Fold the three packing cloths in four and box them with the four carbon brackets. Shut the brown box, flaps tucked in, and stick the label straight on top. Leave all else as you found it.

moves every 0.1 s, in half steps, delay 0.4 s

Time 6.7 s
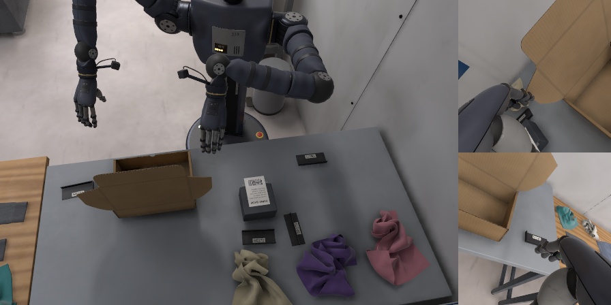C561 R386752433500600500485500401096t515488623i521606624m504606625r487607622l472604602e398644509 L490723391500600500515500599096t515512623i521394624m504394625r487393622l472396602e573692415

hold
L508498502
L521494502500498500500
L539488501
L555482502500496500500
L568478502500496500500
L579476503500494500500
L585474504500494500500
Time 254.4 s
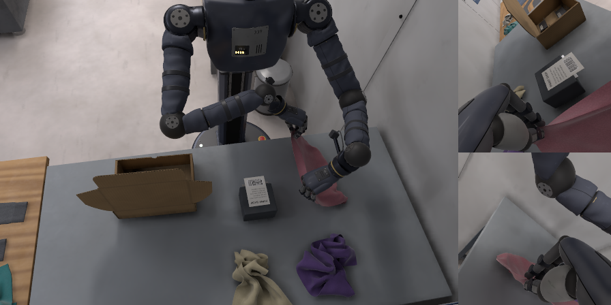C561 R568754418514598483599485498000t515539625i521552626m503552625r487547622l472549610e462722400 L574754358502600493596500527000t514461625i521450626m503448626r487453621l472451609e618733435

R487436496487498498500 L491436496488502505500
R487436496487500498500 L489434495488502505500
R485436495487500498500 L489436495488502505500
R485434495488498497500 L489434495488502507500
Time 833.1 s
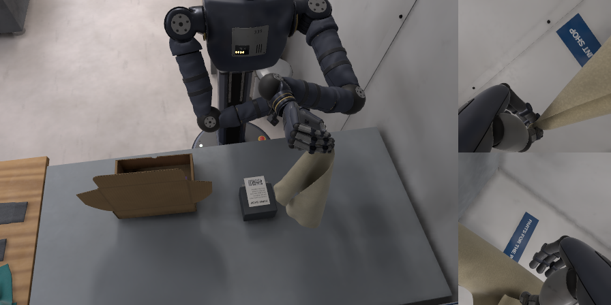C561 R572733384466501406593486466037t515521624i521572625m504573625r487573621l472575609e489746422 L563668348587495452549509587000t513459624i521451625m505450625r488453621l472451610e601703412

hold
hold
hold
hold
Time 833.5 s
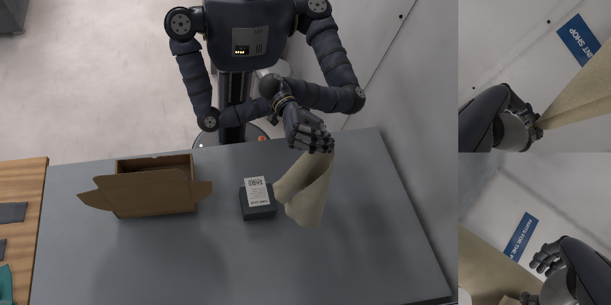C561 R572733384466501406593486466037t515521624i521572625m504573625r487573621l472575609e489746422 L563668348587495451549509587000t513459624i521451625m505450625r488453621l472451610e601703412

hold
hold
hold
hold
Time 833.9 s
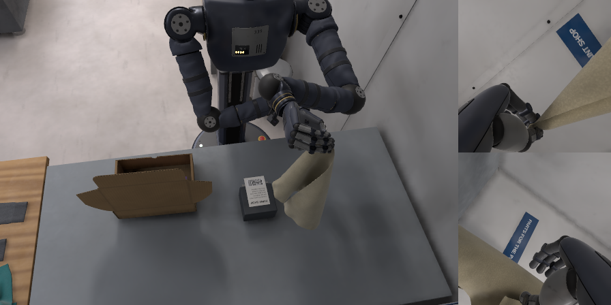C561 R572733384466501406593486466037t515521624i521572625m504573625r487573621l472575609e489746422 L563668348587495451549509587000t513459624i521451625m505450625r488453621l472451610e601703412

hold
hold
hold
hold
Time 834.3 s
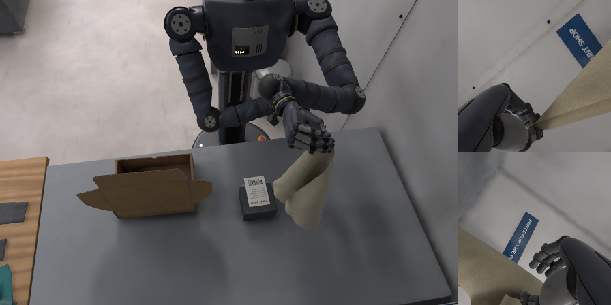C561 R572733384466501406593486466037t515521624i521572625m504573625r487573621l472575609e489746422 L563668348587495451549509587000t513459624i521451625m505450625r488453621l472451610e601703412

hold
hold
hold
hold
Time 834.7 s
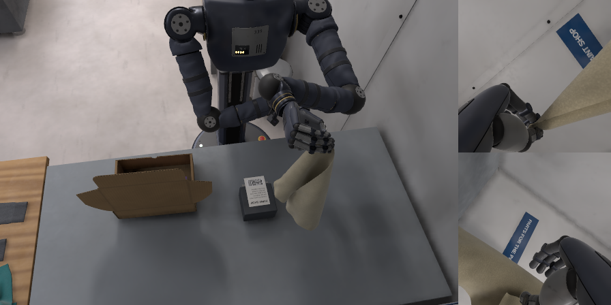C561 R572733384466501406593486466037t515521624i521572625m504573625r487573621l472575609e489746422 L563668348587495452549509587000t513459624i521451625m505450625r488453621l472451610e601703412

hold
hold
hold
hold
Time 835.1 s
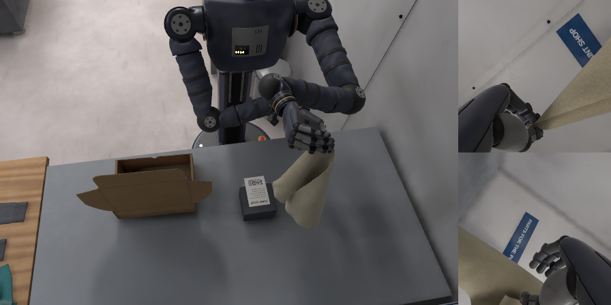C561 R572733384466501406593486466037t515521624i521572625m504573625r487573621l472575609e489746422 L563668348587495452549509587000t513459624i521451625m505450625r488453621l472451610e601703412

hold
hold
hold
hold
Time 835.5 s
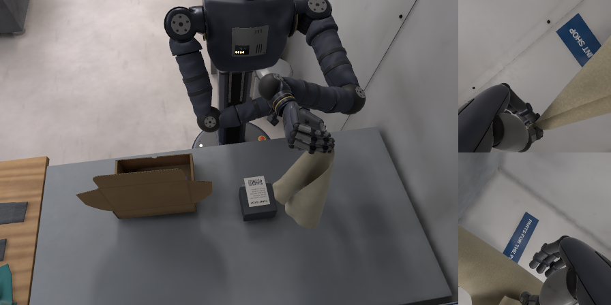C561 R572733384466501406593486466037t515521624i521572625m504573625r487573621l472575609e489746422 L563668348587495451549509587000t513459624i521451625m505450625r488453621l472451610e601703412

hold
hold
hold
R498498495499502502500t500501500i500501500r500498500l500498500
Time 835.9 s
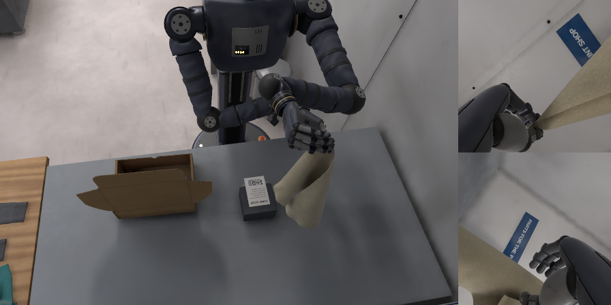C561 R572733384466501406593486466037t515521624i521572625m504573625r487573621l472575609e489746422 L563668348587495451549509587000t513459624i521451625m505450625r488453621l472451610e601703412

R495498491499504502500t501507499i500498500m500498500
R494498484500508500500t500503500m500497500
R492498480502510501500t500506499m500498500
R490498475501512503500t501512497i500494499m500496499e507484486
R490498471501514503500t500501500i500500501m500499500e510474476
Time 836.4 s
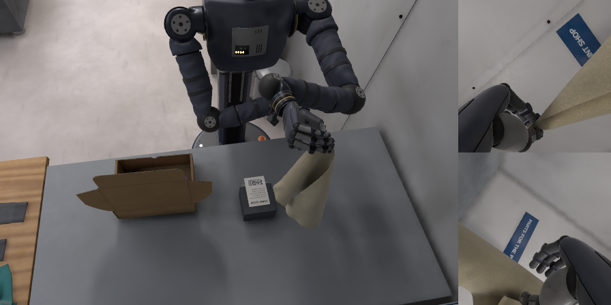C561 R572733384465500406593487466037t515521624i521572625m504573625r487572621l472575609e489746422 L563668348587495452549509587000t513459624i521451625m505450625r488453621l472451610e601703412

R488496470501514503500t500495501i500500501e510476480
R488496470503514504500m500501501
R488496470503514504500m500501500
R488496470503514504500e511482487
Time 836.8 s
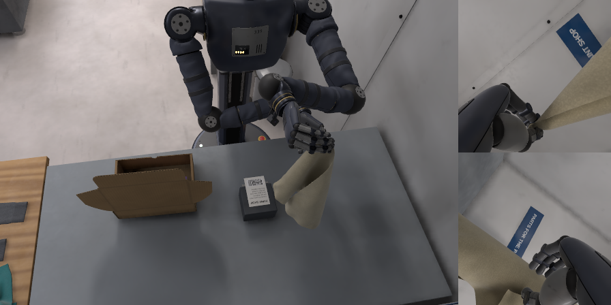C561 R570733380459500409591488459026t515529623i521569625m504570625r487571621l472573609e491744421 L563668348587495452549509587000t513459624i521451625m505450625r488453621l472451610e601703412

R488496474501512503500e509476482
R491496478501512503500e508478484
R494498481501508503500
R495498487502506501500
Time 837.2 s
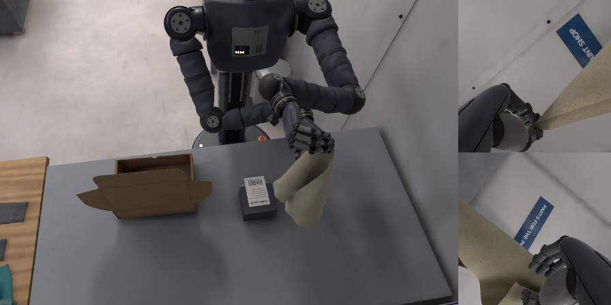C561 R568732374451500413587490451030t515525624i521570626m504569625r487571621l472573609e493740418 L563668348587495451549509587000t513459624i521451625m505450625r488453621l472451610e601703412

hold
hold
hold
hold
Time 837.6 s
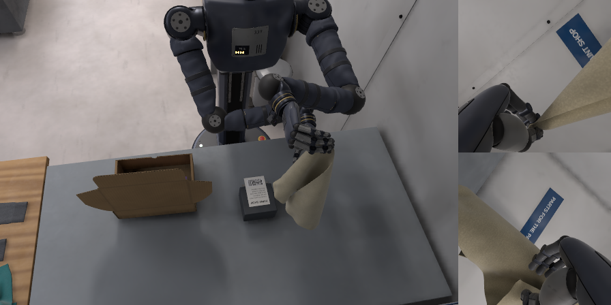C561 R565731369443500418582493443031t515524624i521570626m504570625r487571621l472573609e494736415 L563668348587495451549509587000t513459624i521451625m505450625r488453621l472451610e601703412

hold
hold
hold
hold
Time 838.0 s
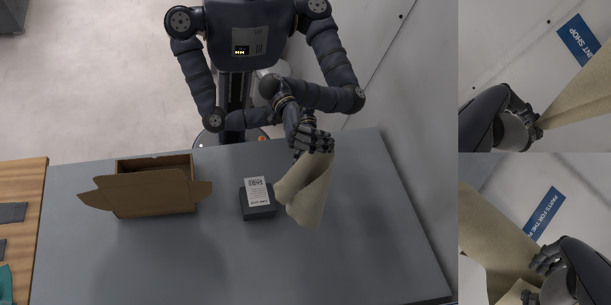C561 R565731368441501419581493442031t515524624i521570626m504570625r487571621l472573609e495736415 L563668348587495452549509587000t513459624i521451625m505450625r488453621l472451610e601703412

R498500499
R495500496500502500500
R493498492
R492498489500502500500
R490498488500504500500
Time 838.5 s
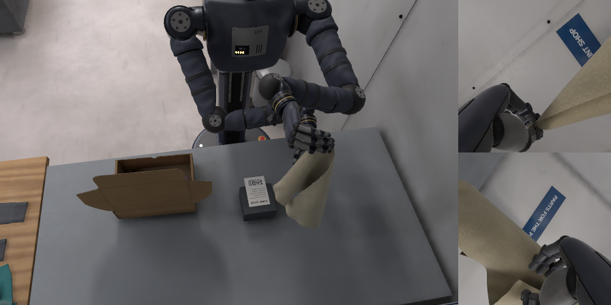C561 R565731368442501419581493442031t515524624i521570626m504570625r487571621l472573609e495736415 L563668348587495451549509587000t513459624i521451625m505450625r488453621l472451610e601703412

R486500487
R486500489500504500500
R486500489
R485498490e486492489
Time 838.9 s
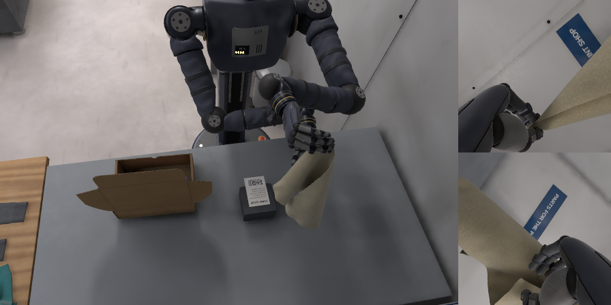C561 R564731367441501419580493441031t515524624i521570626m504570625r487571621l472573609e494736414 L563668348587495451549509587000t513459624i521451625m505450625r488453621l472451610e601703412

R484500492e481488484
R483500494e481488484
R480500495e481490484
R483500498
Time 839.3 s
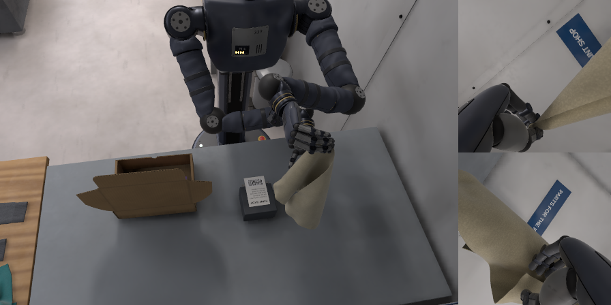C561 R560731364438501421579493439031t515524624i521570626m504570625r487571621l472573609e493736414 L563668348587495451549509587000t513459624i521451625m505450625r488453621l472451610e601703412

R485500499
R489498499
R493500501
R496500500
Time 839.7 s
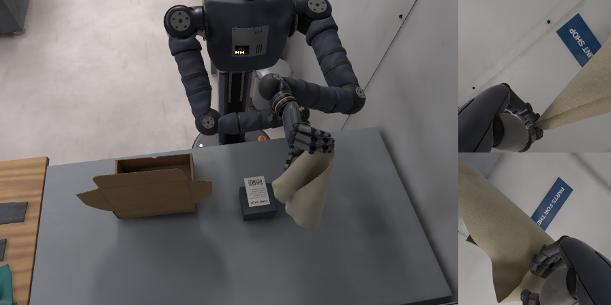C561 R557731362439501421579493439031t515524624i521570626m504570625r487571621l472573609e489734410 L563668348587495451549509587000t513459624i521451625m505450625r488453621l472451610e601703412

hold
hold
hold
hold
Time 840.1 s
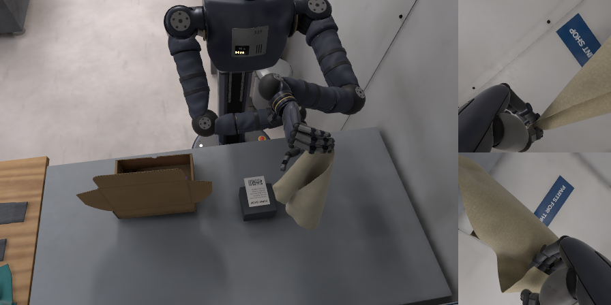C561 R554731362439501421579493439031t515524624i521570626m504570625r487571621l472573609e486734409 L563668348587495452549509587000t513459624i521451625m505450625r488453621l472451610e601703412

hold
hold
hold
hold
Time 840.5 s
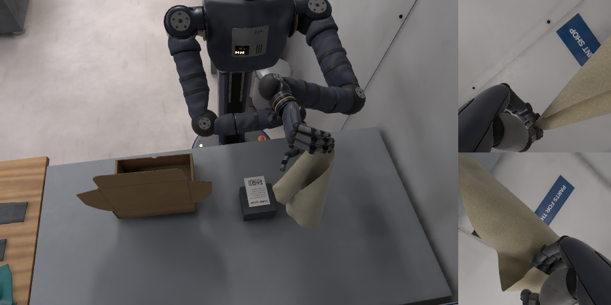C561 R554731362439501421579493439031t515524624i521570626m504570625r487571621l472573609e486734409 L563668348587495452549509587000t513459624i521451625m505450625r488453621l472451610e600703412

hold
R503500504t500502500i500496499m500498500r500498500l500497500
R505500504t500504500i500494499m500496500r500496500l500495500
R505500504i500495500m500496500r500495500l500495500
R503500504t500503500i500497500m500496500r500496500l500495500
R505502504t500503500i500496500m500496500r500496500l500495500
R505502504t500503500i500495500m500496500r500496500l500495500
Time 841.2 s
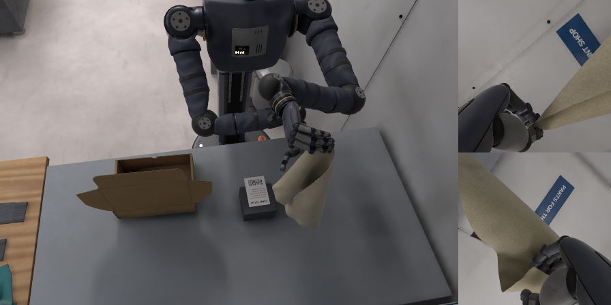C561 R554731362439501421579493439030t515524624i521569625m504569625r487570621l472572609e486734410 L563668348587495451549509587000t513459624i521451625m505450625r488453621l472451610e600703412

R504500506t500503500m500496500r500496500l500495500
R504500506t500503500i500496500m500496500r500496500l500495500
R505500504t500503500i500495500m500495500r500495500l501495500
R503500504t499504500m500495500r500495500l501495500
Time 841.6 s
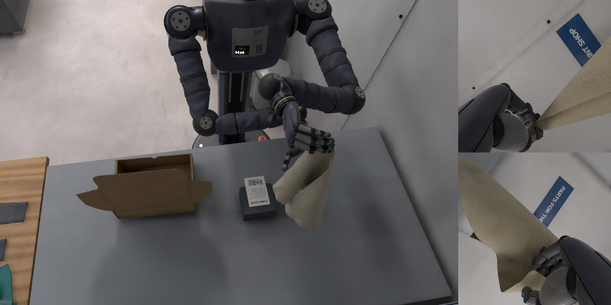C561 R555731363439501421579493439020t515528624i521563625m504564625r487565621l472566609e487734410 L563668348587495452549509587000t513459624i521451625m505450625r488453621l472451610e600703412

Rt499504500i500495500m500495500r500495500l500495500
R501500503t500504500i500495500m500495500r500495500l500495500
Rt500504500i500495500m500495500r500495500l500495500
R500500500t500504500i500495499m500495500r500495500l500495500
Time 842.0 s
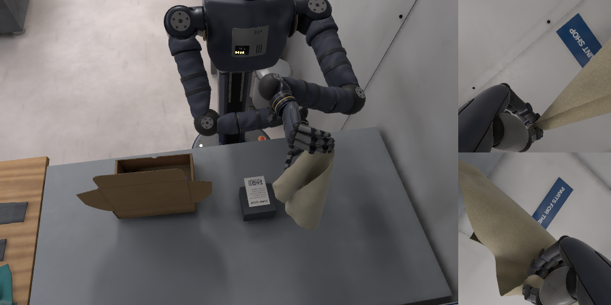C561 R556731364439501421579493439011t516532624i521557625m504559625r487560621l472559609e488734410 L563668348587495452549509587000t513459624i521451625m505450625r488453621l472451610e600703412

Rt500504500i500495499m500495500r500495500l500496500
Rt500505500m500495500r500495500
Rt500507500
Rt500505499i500498499m500498499
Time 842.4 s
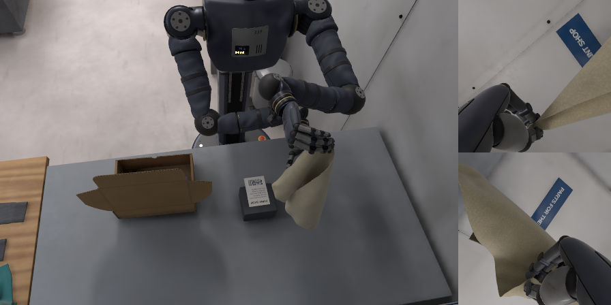C561 R557731365439501421579493439001t515537624i521552626m504553625r487553622l472553609e489734411 L563668348587495452549509587000t513459624i521451625m505450625r488453621l472451610e600703412

Rt501517494i499490496m500494497
Rt503529487i498483493m501491495
Rt505537481i497478490m501488494
hold
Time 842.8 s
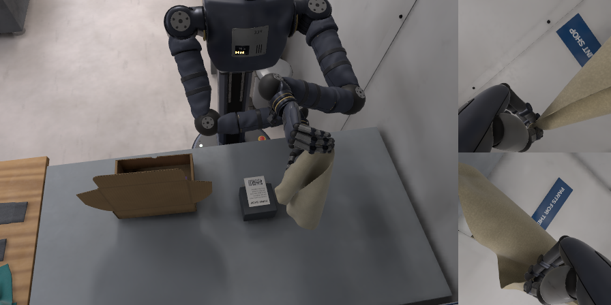C561 R556731364439501421579493439000t515537626i521551626m504549626r487548622l472549609e489734411 L563668348587495451549509587000t513459624i521451625m505450625r488453621l472451610e600703412

Rm500489494
Rt504532483
hold
hold
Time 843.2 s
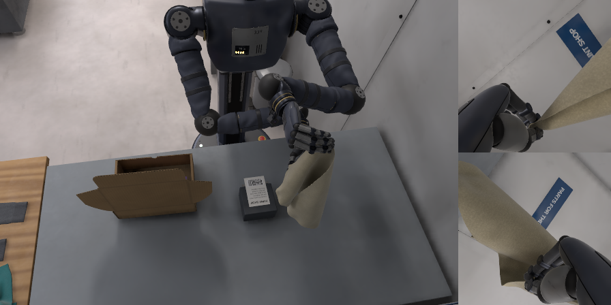C561 R556731364439501421579493439000t515541625i522549625m505548626r487547622l472549609e489734411 L563668348587495452549509587000t513459624i521451625m505450625r488453621l472451610e600703412

hold
Ri497482491
hold
hold
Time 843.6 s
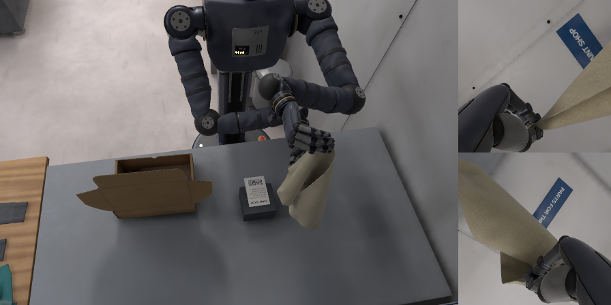C561 R556731364439501421579493439000t514542624i522548625m508551628r487547622l472549609e489734411 L563668348587495452549509587000t513459624i521451625m505450625r488453621l472451610e600703412

hold
hold
hold
hold
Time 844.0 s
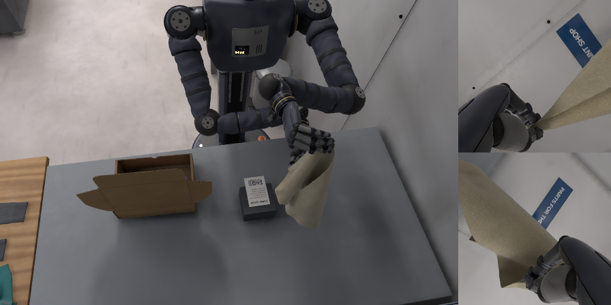C561 R556731364439501421579493439000t514542624i522548625m507551628r487547622l472549609e489734411 L563668348587495452549509587000t513459624i521451625m505450625r488453621l472451610e600703412

hold
hold
hold
hold
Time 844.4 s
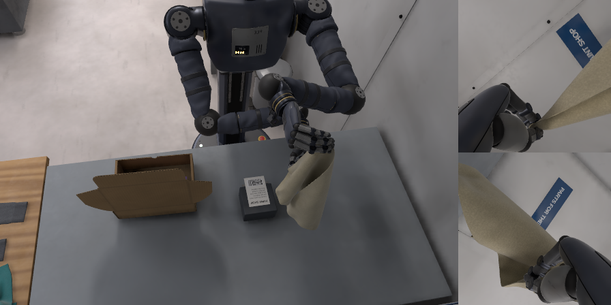C561 R556731364439501421579493439000t514543624i521548625m507551628r487547622l472549609e489734411 L563668348587495451549509587000t513459624i521451625m505450625r488453621l472451610e600703412

hold
hold
hold
hold
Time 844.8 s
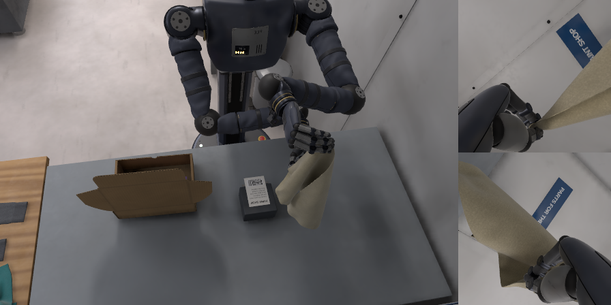C561 R556731364439501421579493439000t514543624i521548625m507551628r487547622l472549609e489734411 L563668348587495451549509587000t513459624i521451625m505450625r488453621l472451610e600703412

R498496504500496500500 L503498499502502501500
R498492508501490498500 L507498499504504502500
R497486512502484496500 L512498499503506504500
R495480515504478497500 L515500501504508506500
R493476519504474495500 L520498501505510507500
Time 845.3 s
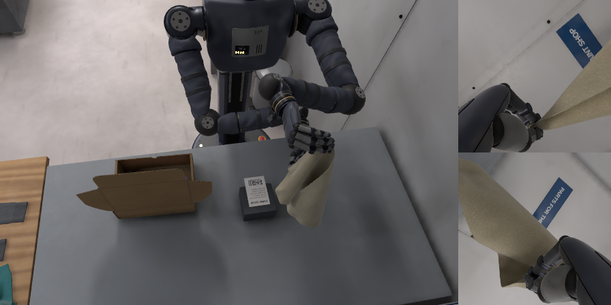C561 R556731364439501421579493439000t514543624i521548625m507551628r487547622l472549609e489734411 L563668348587495452549509587000t513459624i521451625m505450625r488453621l472451610e600703412

R492474521505472494500 L522498500507512508500
R494474522505470494500e448488483 L525498499506512510500
R494472522504468495500 L525498499506512510500
R493472523504468495500 L523498498507514508500
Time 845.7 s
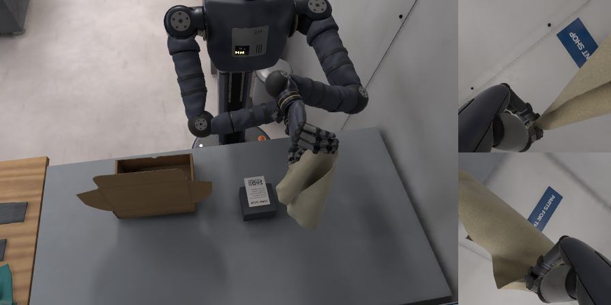C561 R556728367450503413586493450000t514543624i521548625m507551628r487547622l472549609e483734409 L566668347585499447553508584000t513459624i521451625m505450625r488453621l472451610e603704413

R491472522505470494500 L521498499507514508500
R491468522505470494500 L519500498506512510500
R491466522507470495500 L517500497506512510500
R493468523511472496500 L515502496509516509500
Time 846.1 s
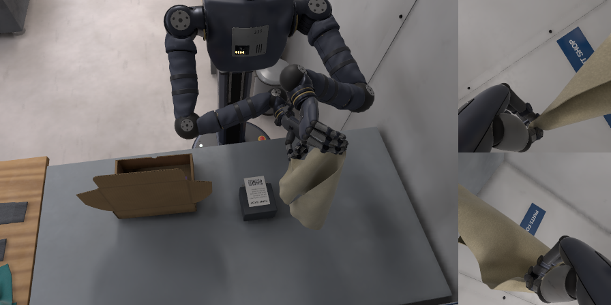C561 R556722371471508405595490470000t514543624i521548625m507551628r487547622l472549609e472732406 L571668347579507440560508580000t513460624i521452625m505450625r488453621l472451610e609705416

R493468523514474498500 L514502498513518509500
R496468522516474499500e465464485 L514502498516520508500
R494468522520476501500 L513502495518520509500
R494468522521476502500 L510504494518520509500
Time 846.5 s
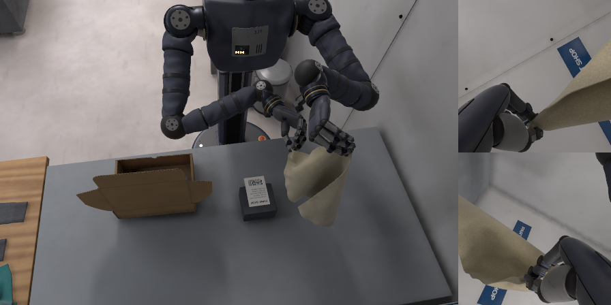C561 R555716376493514401599487491000t514543624i521548625m507551628r487547622l472549609e461729404 L574668346572516433567508574000t513460624i521452625m505450625r488453621l472451610e614706419

R494466522522476500500 L509504495516522508500
R494464522522476500500 L507504495516522508500
R496464522521476502500 L507506495518522509500
R496466522521478502500 L504508495517522511500
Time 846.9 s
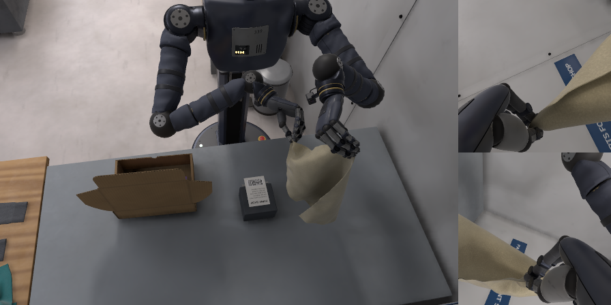C561 R554710381511527404599487508000t514543624i521549625m507551628r487547622l472549609e454723401 L576669345561529426577504564000t512460624i521452625m505450625r488453621l472451610e618706421

R494468522521478502500 L504510495517520511500
R493472519521476502500 L503510495518522509500
R494474517522476500500 L500510496516522508500
R492476516524478501500 L498512495515518510500
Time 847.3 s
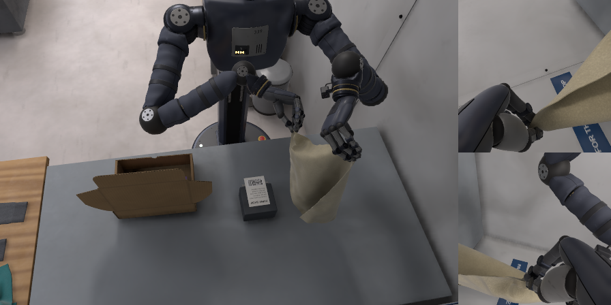C561 R554703386527541413596485523000t514543624i521549625m507551628r487547622l472549609e448714399 L577671343546541422586502551000t512460624i521452625m505450625r488453621l472451610e622705423

R494476517525482503500 L497516496517516511500
R495478515526486506500 L495516496518512513500
R496482513529490510500 L495518497515506514500
R495486511531492510500 L492520498514504516500
